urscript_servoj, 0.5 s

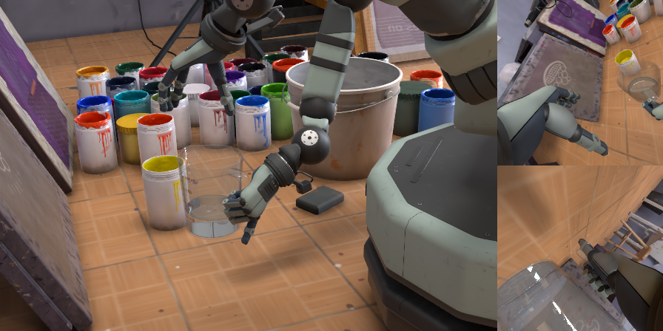R joints 96 -12 18 90 -30 40 -142, 517 91 123, 90 16 -40, -27 93 -25, 0, tips 56 80 66, 19 38 54, 4 37 50, -11 35 45. L joints 151 34 37 125 47 4 -10, 479 195 365, 0 0 -100, -100 0 0, 81, tips 13 10 103, 18 -89 104, 3 -89 105, -11 -90 102. Torso joints 54. Camera -35 1045 710, 42 -81 -41, -90 -44 -4
servoj([1.6760, -0.2013, 0.3059, 1.5792, -0.5250, 0.6944, -2.4848]) # right
rq_move(255) # right
set_thumb([0.056, 0.080, 0.066]) # right
set_index([0.019, 0.038, 0.054]) # right
set_middle([0.004, 0.037, 0.050]) # right
set_ring([-0.011, 0.035, 0.045]) # right
servoj([2.6419, 0.5968, 0.6373, 2.1893, 0.8181, 0.0680, -0.1731]) # left
rq_move(0) # left
set_thumb([0.013, 0.010, 0.103]) # left
set_index([0.018, -0.089, 0.104]) # left
set_middle([0.003, -0.089, 0.105]) # left
set_ring([-0.011, -0.090, 0.102]) # left
set_torso([0.054])

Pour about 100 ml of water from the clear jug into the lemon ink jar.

servoj([1.6270, -0.2191, 0.2800, 1.5403, -0.5245, 0.7023, -2.4952]) # right
set_thumb([0.054, 0.080, 0.067]) # right
set_index([0.019, 0.039, 0.052]) # right
set_middle([0.005, 0.039, 0.048]) # right
set_ring([-0.011, 0.038, 0.042]) # right
